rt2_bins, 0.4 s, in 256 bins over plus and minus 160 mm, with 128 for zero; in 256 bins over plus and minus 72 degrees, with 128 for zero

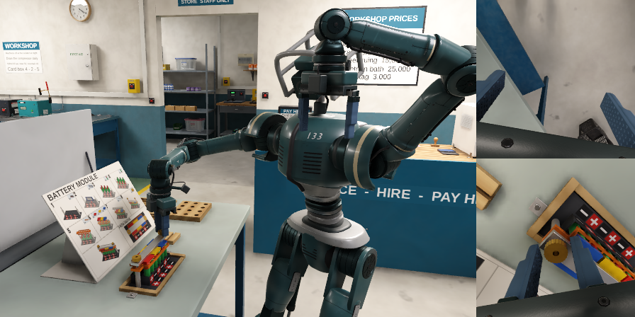R 464 -271 103, 1 0 -100, -3 100 0, 33. L 330 255 494, 0 0 -100, 0 100 0, 110. Base. Camera 953 729 610, -61 -76 -23, -78 63 1

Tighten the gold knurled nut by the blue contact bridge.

0 128 128 128 128 128 163 254 128 128 128 128 128 128 0 128 128 128
